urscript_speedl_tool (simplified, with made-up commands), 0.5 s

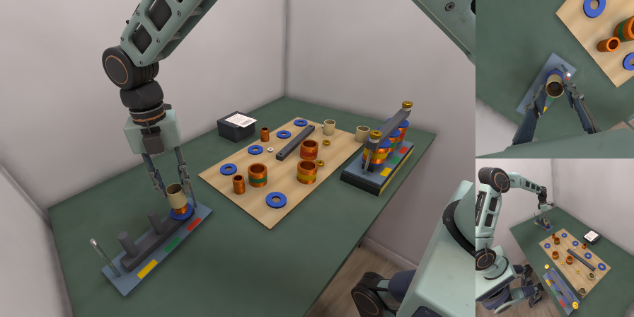R -189 354 408, 0 100 0, 98 0 22, 41. Base. Camera 1276, -5 57 82, 100 9 0

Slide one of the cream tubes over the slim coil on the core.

speedl(in_tool([0.000, -0.001, 0.048, 0.00, 0.00, 0.00]), a=5)
rq_move(187)
set_base([0.000, 0.000, 0.000])
